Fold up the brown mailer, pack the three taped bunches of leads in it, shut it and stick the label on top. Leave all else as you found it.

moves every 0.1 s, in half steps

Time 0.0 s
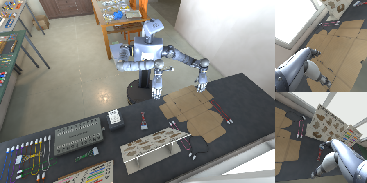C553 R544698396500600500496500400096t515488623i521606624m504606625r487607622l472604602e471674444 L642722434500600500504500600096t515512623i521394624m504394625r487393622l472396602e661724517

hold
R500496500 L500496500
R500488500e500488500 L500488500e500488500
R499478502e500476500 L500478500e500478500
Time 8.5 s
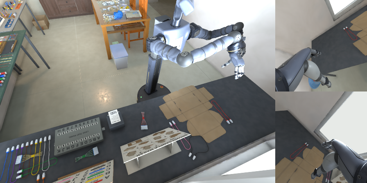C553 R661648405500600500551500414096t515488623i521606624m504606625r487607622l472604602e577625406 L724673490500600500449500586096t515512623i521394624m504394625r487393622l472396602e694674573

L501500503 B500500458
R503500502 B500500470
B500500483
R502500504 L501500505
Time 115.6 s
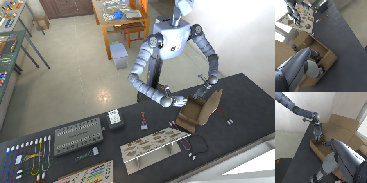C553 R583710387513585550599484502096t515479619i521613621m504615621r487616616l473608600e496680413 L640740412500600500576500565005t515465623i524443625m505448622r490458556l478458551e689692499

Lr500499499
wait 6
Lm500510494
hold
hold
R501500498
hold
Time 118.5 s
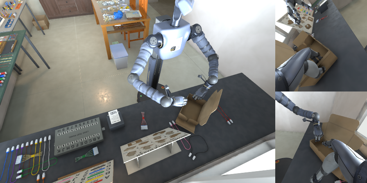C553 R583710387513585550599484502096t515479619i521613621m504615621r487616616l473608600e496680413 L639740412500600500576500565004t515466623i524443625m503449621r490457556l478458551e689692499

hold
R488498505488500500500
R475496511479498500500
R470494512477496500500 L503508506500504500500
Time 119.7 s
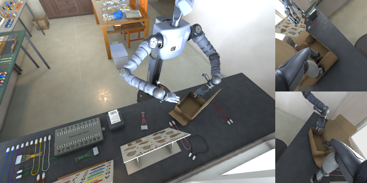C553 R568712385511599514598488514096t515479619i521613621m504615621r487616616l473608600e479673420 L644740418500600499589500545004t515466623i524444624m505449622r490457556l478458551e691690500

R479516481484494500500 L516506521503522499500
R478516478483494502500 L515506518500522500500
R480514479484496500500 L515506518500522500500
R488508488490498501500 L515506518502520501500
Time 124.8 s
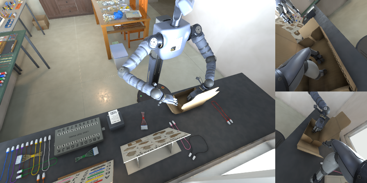C553 R564715381510600502598490519096t515479619i521613621m504615621r487616616l473608600e476672422 L633749415500600500588500547027t516475625i524433626m506433625r490460566l479461559e684695497

L501534505
L504534505502500501500
Lt499497500i500498500
L504534505
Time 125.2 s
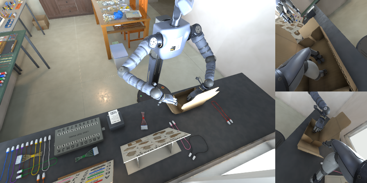C553 R563715381510600502598490519096t515479619i521613621m504615621r487616616l473608600e476672422 L632749415500600499588500547028t516476624i524433625m506433625r490460566l479461559e684695497

Lt499496500i499498500
hold
Rt500501500i500503498r500499501
Rt500503502i501500500m501498501r500485503l499500500 Lt499496500
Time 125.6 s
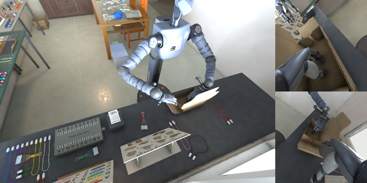C553 R563715381510600502598490519096t515480619i521613621m504615621r487615617l473608600e476672422 L632749415501600500588499547028t515475624i523433625m506433625r490460566l479461559e684695497

Rt500506503i502495502m501495503r501452497l501471508 Lt499495500
Rt500507504i503494503m502493504r502431469l505439494
Rt500507503m502494503r502445453l507436465 Li500498501
Rt500504502i501500500m501496502r502475457l504464455 L502534504
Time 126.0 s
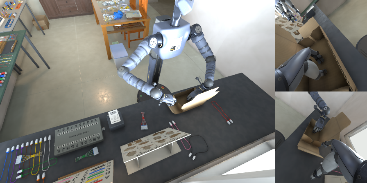C553 R563715381510600502598490519096t515487623i524606624m506608625r489542581l479540582e476672422 L632749415501600500588499547027t515475625i523433625m506433625r490460566l479461559e684695497

Rr501495478l501491470 Lt499495499
Rl500500488 Lt499494499
Rt500502501i500495501m500497500r500500497l501501495
R490512497501502498500t500510501i500486501m500489500 Li501498501
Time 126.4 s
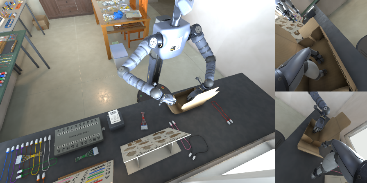C553 R563715381510599502598490519096t515489624i524602625m506605625r490540567l479539561e476672422 L632749415501600499588500547027t515475624i523433625m506433625r490460566l479461559e684696497

R476524498500506496500t500511501i500486501m500488500
R467530497501508494500t499513500i500488500m500488500 Lt498493500
R467532497502508492500t499512500i500496500m500488500 Lt498493499
R470534499502508492500t500505500i500496500m500494500 Lt498492499
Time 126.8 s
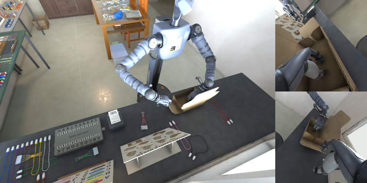C553 R557720382515599502598485513068t515506624i524589626m506588625r490540566l479539560e471670427 L633749415501600499588500548027t516475625i524433626m506433625r490460566l479461559e684696497

R475540499502508492500t500506500i500496500m500495500 Li500497501
R479554497502506485500t500501500i500501500m500499500
R482574499504504474500t500507500i500499500m500497500r500500499l500500499 Lt497492499
R489590498505504468500t500501500i500499500
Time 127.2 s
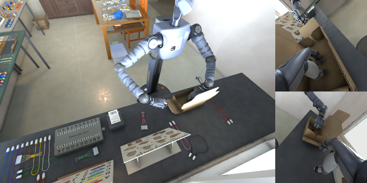C553 R553733382529596503595471509061t515510624i524587626m506585625r490540566l479539559e468673433 L633749415500600499588500548027t515475625i523433626m506433625r490460566l479461559e684696497

R497594498503502467500t500504500i500497500m500498500
R502566497502500476500t500499500 Lt497492498i501497500
R504530498r500500501
R503506495i500499500l500500501 Lt497491498
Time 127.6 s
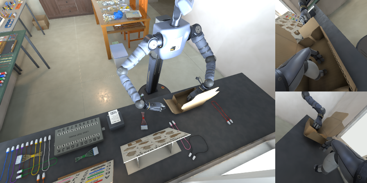C553 R553743383543590504590457508059t515510624i524585626m506584625r490540566l479539559e472684437 L633749415501600499588500548027t516475624i524432625m506433625r490460566l479461559e684696497

hold
hold
R500502496500500500500
R508500498500498500500
R525494501500494500500
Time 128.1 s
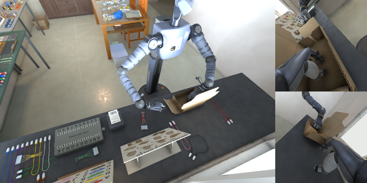C553 R553743383542591504590457509059t515510624i524584626m506584625r490540566l478539560e472684437 L633749416501600499588500548027t516474624i524432625m506433625r490460566l479461559e684696497

R535482504502492501500
R530466504502492501500e500484484 Lt496491499i500499501
R526460504
R534472509500502496500
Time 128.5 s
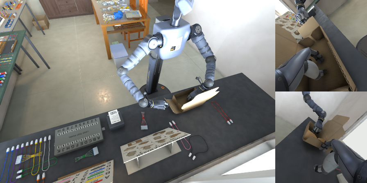C553 R560736385542591506590458513059t515510624i524584626m506584625r490540566l478539560e472682434 L633749416501600499588500548027t515474625i524432625m506433625r490460566l479461559e684696497

R546488516502504492500
R558498520503502488500
R562500520502496485500 Lt496490498
R563494516503486483500
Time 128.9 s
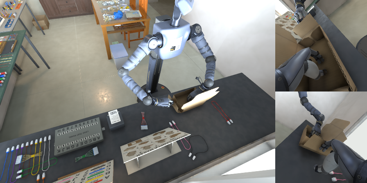C553 R571734390549587506586450512059t515510624i524584626m506584625r490540566l478539560e475687435 L633749416501600499588500548027t515475625i523432625m506433625r490460566l479461559e684696497

R559488509504478486500
R556490507503478490500e546522473
R552496507503480495500e543516474 Li501499501
R549498508502482497500e544516477
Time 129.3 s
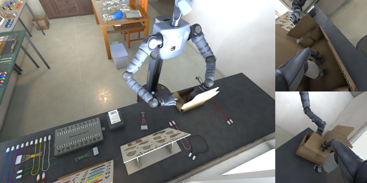C553 R582731393554582516579443524058t515510624i524583626m506584625r490540566l478539560e484692430 L633749416501600499588500548027t515474625i523432626m506433625r490460566l479461559e684696497

R551500509501482498500i500502500e544514477
R551504511500486500500
R550506513500490504500
R550506513498496508500
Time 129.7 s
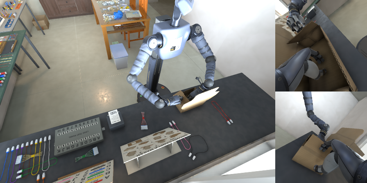C553 R593731396552583522576443532058t515510624i523584625m506583625r490540566l478539560e493695426 L632749415500600499588500548025t514473624i524433626m506433625r490460566l479461559e684696497

R547510514495498513500t500502500i500499500m500499500 Li501497500
R535520511491500523500t500507500i500496500m500498500r500500498l501500499 Lt498492498
R524524507486500531500t501514499i500492500m500494500r500500497l501500497 Lt498493498
R512524503486502536500t501523496i499488498m500489498r500500497
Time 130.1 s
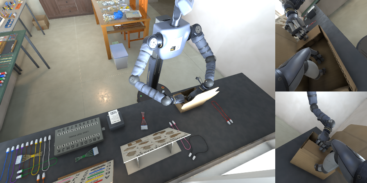C553 R600734399539591516583458536049t515516624i523580626m506580625r490540565l479539559e497694422 L633750415500600499588500548024t514471624i524432625m506433625r490460566l479461559e684696497

R507520500486502536500t501520496i499489498m500489498r500500497l501500497 Lt499495499
R505520499486500536500t501510498i500495499m500494499r500500497 Li500498501
R507520500487498534500t501505500i500500501r500500497l500500498 Lt499495499
R505518499488500528500r500501498l500501498
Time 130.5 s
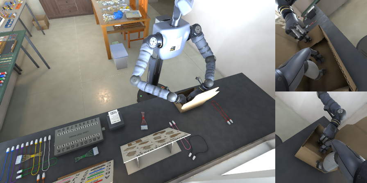C553 R599737399514599506591485539032t515525623i523572624m506573623r490540561l479540556e501689416 L632750415500600499588500548024t514472624i524433625m506433625r490460566l479461559e684696497

R501514498492500521500t501510499i500495500m500495500e514486485 Lt500496500
R498510496497500512500t501512498i500492499m500493500r500501499e507488488
R498508496498500508500t501513497i500491498m500492499r500501499
R499506495499500506500t501514497i500492499m500492499l500500499 Lt500497500i500497501
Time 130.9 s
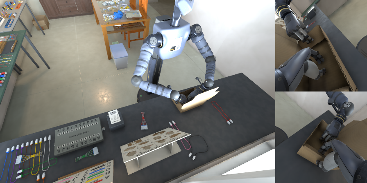C553 R598739399503600501592497539024t515529623i523568624m506568624r490541560l479541554e503686414 L632750415500600499588500548024t514472624i524433625m506433625r490460566l479461559e684696497

R500504496499500506500t502514496i499493499m500493498r500501499
R500504496t502515496i499493499m500493498 Lt501497500
Rt502515495i499492498m500493498r500501499 Lt501498501i500496502
Rt502516495m499492498l500500499
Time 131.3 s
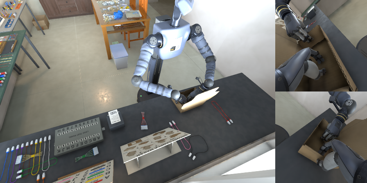C553 R598739399500600500592500539017t515533622i523564624m506565624r490542559l478541553e503686413 L632749415500600499588500547024t514472624i524433625m506433625r490460566l479461559e684696497

R500504496t502518495i499491498m499491498r500500499
Rt502519494i499491498m499491497l500501499 Lt502499500
R500504496t503521493i499490497m500489496r499500499 Li501495501
Rt503522492i499488496m500488495r499501499 Lt502500500
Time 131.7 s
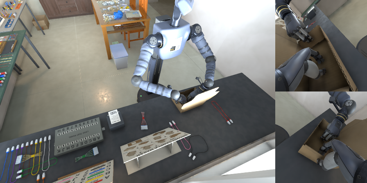C553 R597739399501600500592499539015t515534623i523563625m506564624r490542558l478541552e503686413 L632749415500600499588501547024t514472624i524434626m506433625r490460566l479461559e684696497

R502504497501500503500t503523491i499487496m500487495r500501499l500500499 Li501494500
Rt503523491m499486495r500501499 Lt502500500
Li500494501
Lt502501501
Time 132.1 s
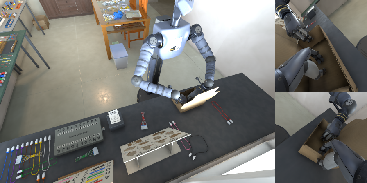C553 R597739399500600500592500539013t515534623i523562625m506563625r490543557l478541551e503686413 L633750415500600499588500547024t514472624i524433625m506433625r490460566l479461559e684696497

Lt503501501
R500506496t503520493i499490497m500489495r500500499 Lt503501501i500494501
R500512496501500498500t503517494i499492497m500491495 Lt503502501
R499518495t503515495i499493498m500492496
R499522495501500498500t502513496i499494498m500493497
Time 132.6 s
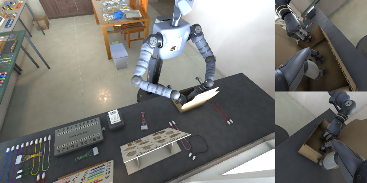C553 R597739398501600500592499539014t515534623i524562625m506563624r490543556l478541551e503686413 L632750415500600499588500547024t514472624i524433625m506433625r490460566l479461559e684696497

R499526495501500498500t502512496 Lt504503502i500494502
R497532494503500499500t502513496i499493498m500492497
R496532495503500499500t503520493i499491497m500490496 Lt504504502
Rt503524491i498490497m500489496
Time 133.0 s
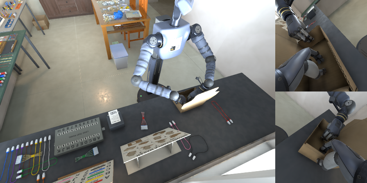C553 R597741398504600501592496539011t515534623i523560624m506561623r490543556l478541551e502687414 L632749415500600499588500547024t514472624i523433626m506433625r490460566l479461559e684696497

R498526496i498489497
Rt503523491 Lt505505501
hold
R502524497501500505500 Lt505505501i501493501
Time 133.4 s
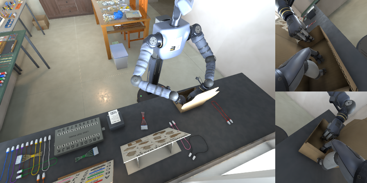C553 R597741398504600501592496539008t515536622i523560624m507560623r490543556l478541551e502687414 L632749415500600499588500547025t514473624i523433626m506433625r490460566l479461559e684696497

Lt505505501
Li501492501
Lt505506501
R501526498 Lt506506501
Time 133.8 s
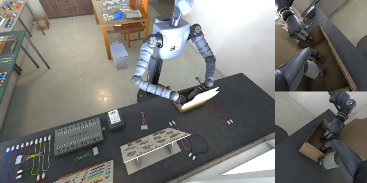C553 R597741398503600501592497539008t515536622i523560624m507560623r490543556l478541551e502687414 L632749415500600499588500547025t514473624i524433625m506433625r490460566l479461559e684696497

R501528498
R501534498500498504500
R501540498
R501542498 Li500491501
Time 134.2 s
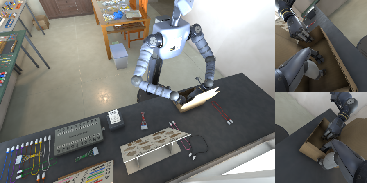C553 R597742398502600500592498539006t516536622i523557623m507557622r490543556l478541551e503687414 L632749415500600498588500547025t514473624i524433625m506433625r490460566l479461559e684696497

R501544498 Lt506506502
R501550498501500505500
R499552497 Lt505506501m500499500
R499552497 Lt502498500i500501500m500501500r500500499
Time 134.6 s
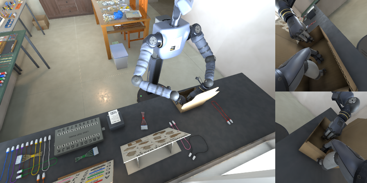C553 R597742398501600497592500540004t516535623i522555623m506555621r490543554l478541551e503687414 L632749415501600498588500547027t514473624i523430625m506432625r490460566l479461559e684696497

Rt502523490i499495498 Lt502495499i500504499m500503499r500500497l501500497
Rm499497499 Lt502492498i500505499m500504499
Li500506499r500500497
Lr500500497l500500498
Ll500500498
